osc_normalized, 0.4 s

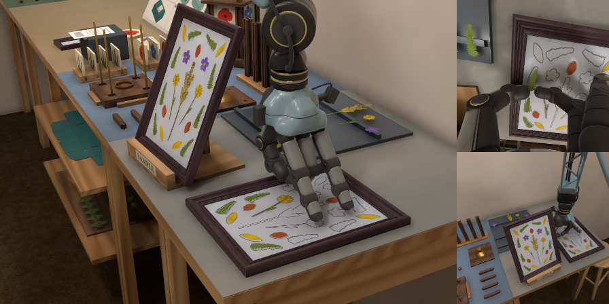R 677 -121 22, -1 1 -100, 17 -99 -1, 7, tips 0 -17 157, 30 118 163, 0 13 160, -30 117 164. Camera 252 -1013 560, 30 85 -44, 93 -36 -4

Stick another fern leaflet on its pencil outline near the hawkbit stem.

[0.000, 0.005, -0.032, 0.002, 0.001, -0.016, 0.93, 0.000, 0.000, 0.000, 0.000, 0.000, 0.000, 0.000, 0.000, 0.000, 0.000, 0.000, 0.000]
